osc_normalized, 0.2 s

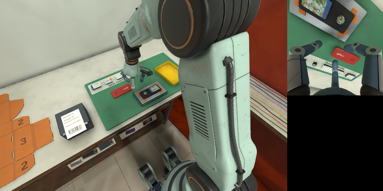R 465 -33 859, 0 0 -100, 0 100 0, 58, tips 0 -46 147, 28 16 135, -28 16 135. Base. Camera 46 171 1384, 50 -32 -81, -53 -84 0

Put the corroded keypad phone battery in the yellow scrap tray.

[-0.059, -0.074, 0.002, 0.000, 0.000, 0.000, 0.31, 0.000, 0.054, -0.059, -0.001, -0.001, 0.004, -0.004, 0.004, 0.004, 0.000, 0.000, 0.000]
